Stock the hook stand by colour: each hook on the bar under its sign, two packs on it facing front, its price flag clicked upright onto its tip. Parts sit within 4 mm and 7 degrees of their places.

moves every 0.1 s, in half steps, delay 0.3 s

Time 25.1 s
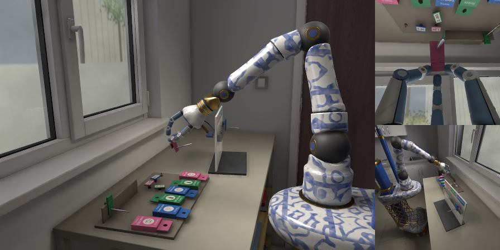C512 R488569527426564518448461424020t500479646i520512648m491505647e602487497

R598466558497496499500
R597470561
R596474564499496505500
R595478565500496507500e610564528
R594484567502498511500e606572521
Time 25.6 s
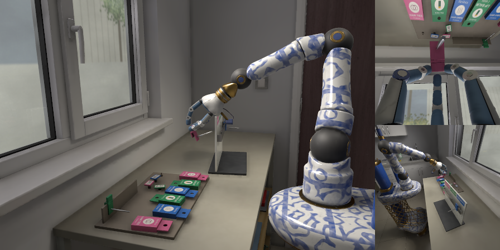C512 R508561538428568516447461424020t500479646i520512648m491505647e627493508

R593488570503498512500e602582518
R592492573503498517500
R590496577504496519500
R583506581507496519500
R572518585506498522500
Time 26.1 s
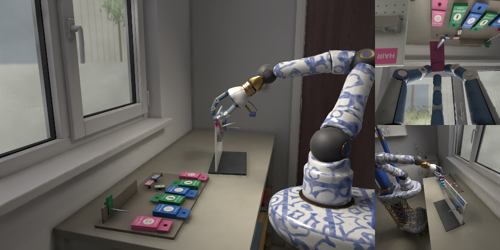C512 R533556555423562515452459423020t500479646i520512648m491505647e656510514

R545538587507498524500
R518554580507498524500
R487556557507500519500
R474544530504500514500
R478522511
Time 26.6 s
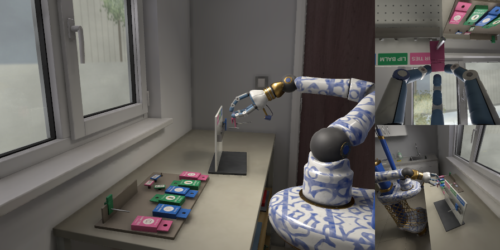C512 R552559576412545515463455419020t500479646i520512648m491505647e674541521

hold
hold
hold
hold
R481502504498494504500
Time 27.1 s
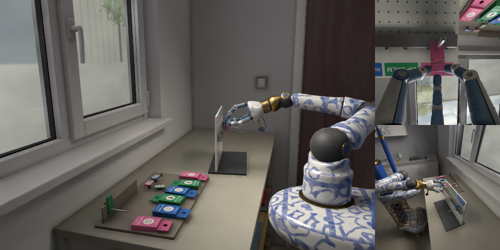C512 R549568584408535515469453417020t500479646i520512648m491505647e673554528

R464506510496488505500
R460510510495490503500
R471512506
R485518502
R494526501
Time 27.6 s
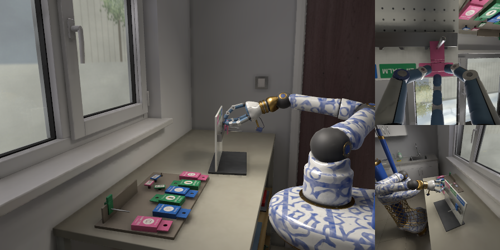C512 R545568585407534511473452417020t500479646i520512648m491505647e670557532

R500526500
R502520499
R502512499
hold
hold
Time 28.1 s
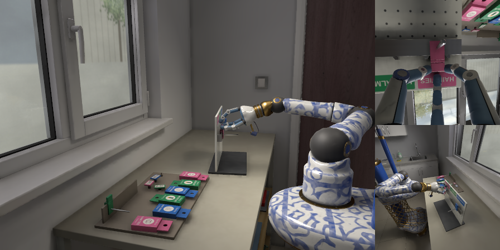C512 R541573585406533509474451417020t500479646i520512648m491505647e667560535

hold
Rt500487500i509505500
Rt500489499i508504499
Rt500489498
Rt500494500i506504499
Rt500499502i502501500
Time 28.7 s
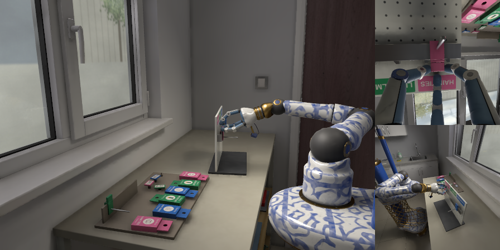C512 R542575585406533509474451417025t500474645i522513648m491505647e667561535

Rt500501502
Ri499499500
hold
hold
R520488495i500500499
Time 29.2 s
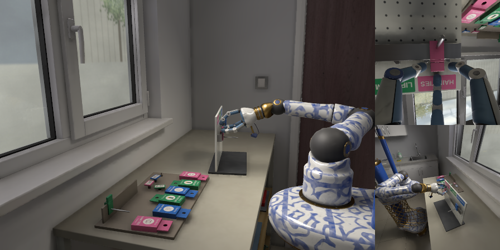C512 R542575585406533509474451417034t500467646i528516647m491505647e667561535

R541472487500496500500
R554454465499490498500
R548444444501482497500
R522448419501478497500
R493462402501478497500
R467478394499480498500
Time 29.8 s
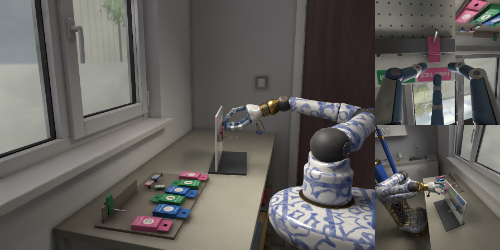C512 R548570582406534506476450416034t500467646i528516646m491505647e672561530

R451490394499480498500
R442498399501480497500
R437504402501482497500
R434508404499486498500
R430512407500488500500
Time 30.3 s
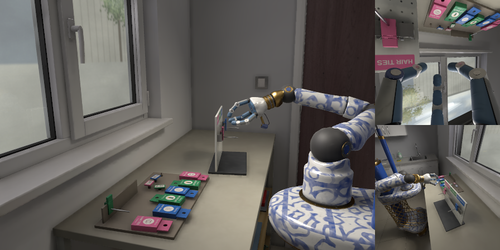C512 R546561558407536491490451413034t500467646i528516646m491505647e674556527

R430514409502490499500
R428516410501494497500
R424518412
R423520413
R422520416502502499500
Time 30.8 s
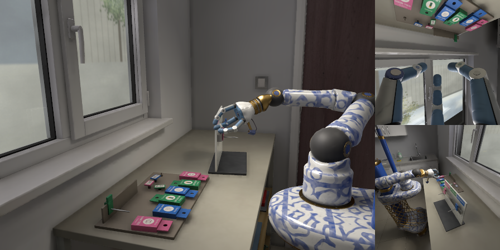C512 R528564533410538480499452412034t500467646i528516646m491505647e665545533

R420522417501504497500
R419526418501508497500
R416528422501510497500
R416530422502514499500e331398405
R415530427502516499500e337428399
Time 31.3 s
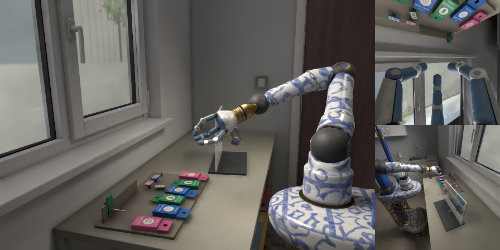C512 R508569511411540480498453412034t500467646i528516646m491505647e640515532

R416528434502520499500e353456406
R418526437502520499500e369480422
R415528439502522499500e376502437
R409534440503526498500e374520449
R406540444502528496500e375538458
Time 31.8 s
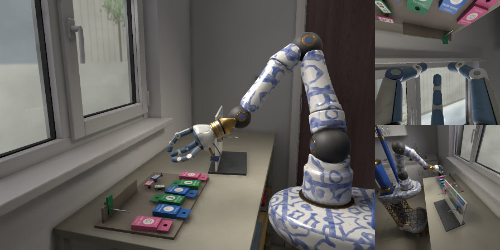C512 R486577492410542490487453413034t500467646i528516646m491505647e599493511

R405546450502530496500e376550460
R405552459501530497500e379564461
R404556469501530497500e388572460
R420552483501526497500e410568466
R439544495501520497500e434558474
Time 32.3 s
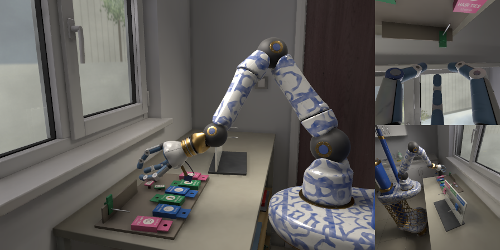C512 R463586478411543510468454417034t500467646i528516646m491505647e567500500

R465526500501512497500e461536486
R485510502500506500500
hold
hold
R481514507500496496500
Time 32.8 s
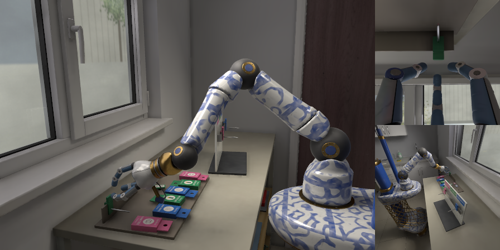C512 R445598474415546527452456424034t500468646i528516646m491505647e546514492

R464528510500494493500
R462530511501494495500
R472520507501496497500
R484508505
hold
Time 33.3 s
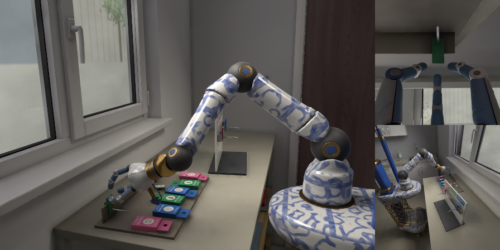C512 R441601475416547526452457424034t500468646i528516646m491505647e544517493

hold
hold
hold
Rt500509500i492495500
Rt500512501
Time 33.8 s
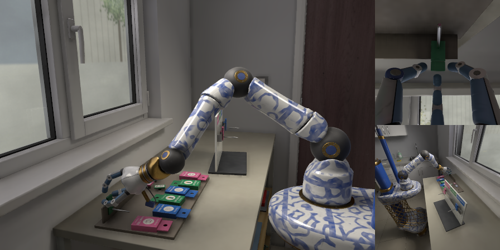C512 R437604476416548525453458423034t500467646i528516646m491505647e542520493

Rt500510500i491495500
hold
Rt500504500i494497500
Rt500505499i492495499
Rt500507499i490492498
Rt500508497i490491496
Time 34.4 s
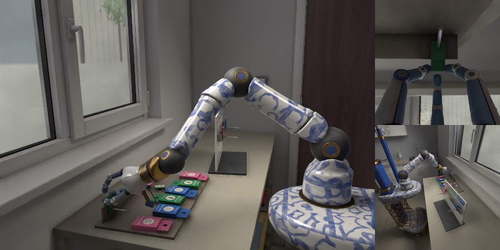C512 R437604476416548525453458423022t500477647i521513647m491505647e542520493

Rt500509496i490489494
Rt500510494i493490495
hold
hold
R500478500
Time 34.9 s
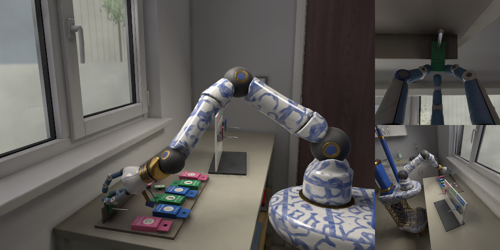C512 R437604476416548525453458423020t500478648i518512648m491505647e542520493

R504454500
R524432505e540452501
R545424513
R564424525500498500500
R575426537
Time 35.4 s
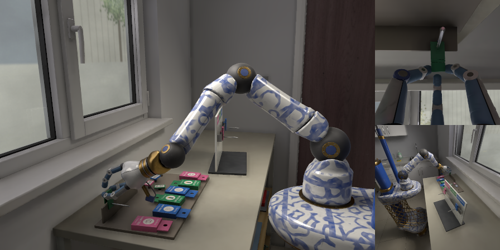C512 R438598476416548525453457423020t500479646i520513648m491505647e544517492

R583434549500498500500
R584442559
R586450565500498500500e605444496
R586456570
R585460573500498500500
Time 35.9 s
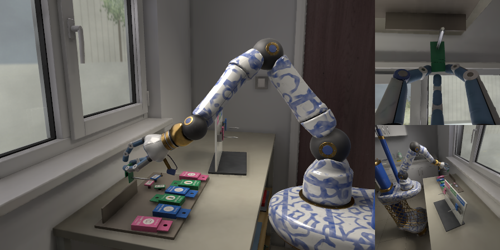C512 R456579485415548523454457422020t500479646i520513648m491505647e564499493

R583464572
R575472567500498500500
R565478562
R557480557500498500500
R554484552
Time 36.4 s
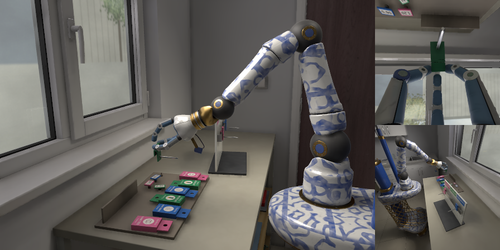C512 R477568502415547522456457421020t500479646i520513648m491505647e591487488

R552488548
R552488548
R558482558500498500500
R571480572
R579480581500498500500
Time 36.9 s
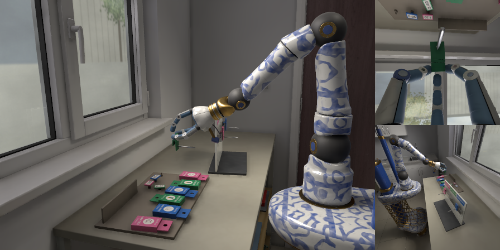C512 R492564516414547521457457421020t500479646i520513648m491505647e601484473

R580482583502498499500
R578484584502498499500
R577486587500498500500
R577486589500498500500
R575488590501498502500
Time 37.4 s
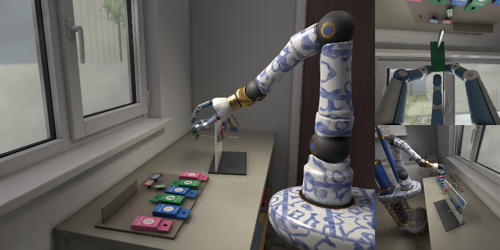C512 R511559535414547520458458420020t500480646i520513648m491505647e604484467

R574490589
R572494590500498500500
R571496592500498500500
R568498594
R566500595501498502500e529518580
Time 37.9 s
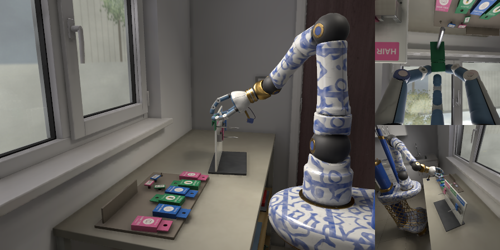C512 R531556558413546519460458419020t500480646i520513648m491505647e606484479

R563502598e534524584
R560508601
R552516602
R533530602501498502500
R513542599
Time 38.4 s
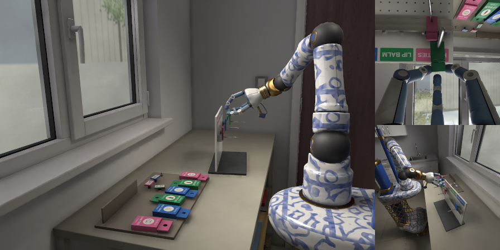C512 R549556583413546517462457418020t500480646i520513648m491505647e612488499

R491548578
R477542551
R478526525
hold
R496500500502500499500
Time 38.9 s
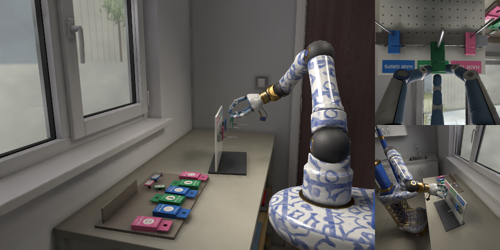C512 R554566607412545515464457417020t500480646i520513648m491505647e617500523

hold
R499500498
R499500498
R488500503495498499500
R473500509489492497500
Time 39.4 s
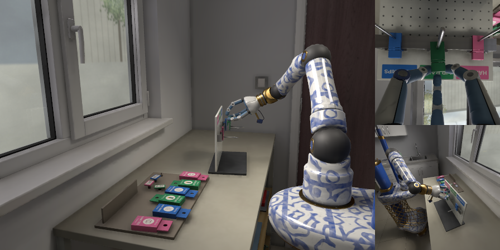C512 R552568609412546516463458417020t500480646i520513648m491505647e616503527

R467504511489492497500
R470510509
R481518504
R493526500
R500526500e510508508
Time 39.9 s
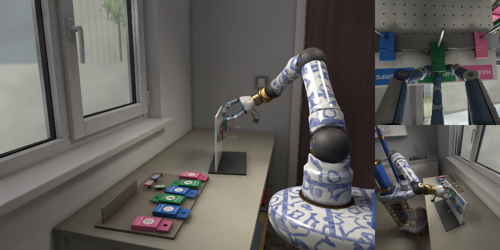C512 R547569610413548509466453418020t500480646i520513648m491505647e614505530

R502520499t500499502i497496497
R502512499t500499503i496494496
Rt500499503
R500502500t500502501i494492496
Rt500505498i494491496
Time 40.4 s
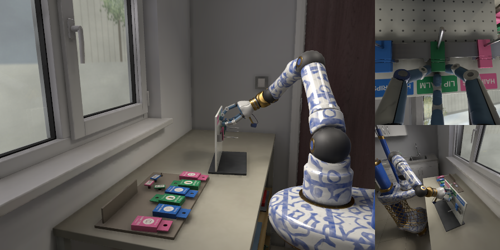C512 R545574610412547509466454418021t500478647i520513647m491505647e614508533

Rt500508495i494490496
R501500502
Rt500486500i509505500
Rt500485500i507504499
Rt500484500i506504498
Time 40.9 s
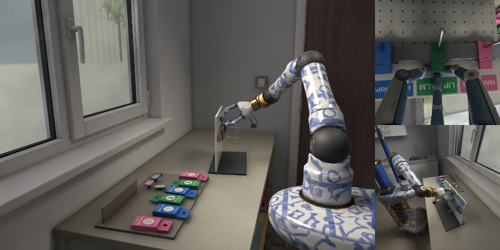C512 R545575610413548509466454418020t500477648i518512646m491505647e614508533

Rt500486500i506504500
Rt500496500i503502501
Rt500505500
Rt500512499i500500501
Ri500499501
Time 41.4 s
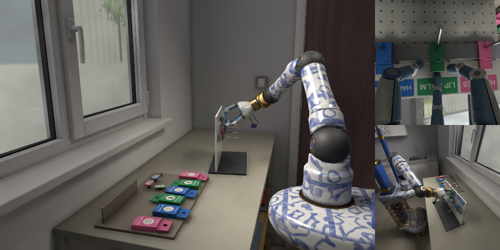C512 R545575610413548509466454418039t500458648i526516645m491505647e614508533

hold
Rt500502500
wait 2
R522488494499500498500t500504500i496497500m493505501
R545476485500500496500t500498500i501500500m481512500
R567468464495502484500t500492500i506503500m477514500
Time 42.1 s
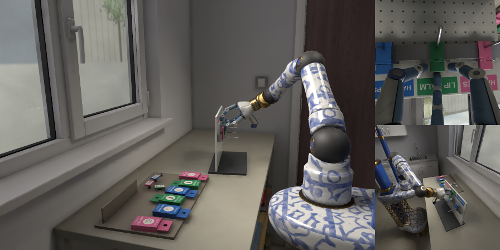C512 R545575610413548509466454418032t500470647i527516647m491505647e614508533

R573470443493504472500t500485500i512507500m477513500
R566476419491506466500t500487500i511507500m483509500
R550486400490506464500
R520500390491504466500
R492512389493504469500i502501500
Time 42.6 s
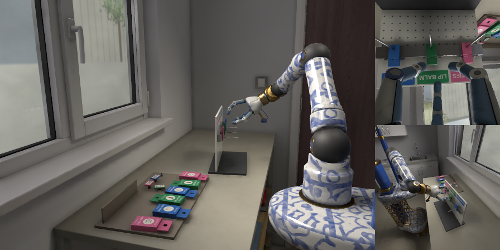C512 R557570604418557510460455420055t500463647i531518647m471517647e615500524

R467524394494504474500
R449532400494504478500
R435540411497504483500
R427544420500504488500
R420548432501504495500
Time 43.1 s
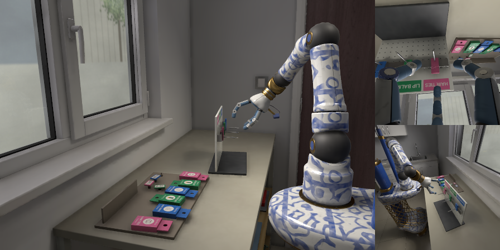C512 R561571577437577510444463426073t500455647i539522647m461522647e609487498

R415550439503504501500
R410556451506506506500
R409556461507506512500
R417552475508506514500e487514552
R426548486506504515500e490518564
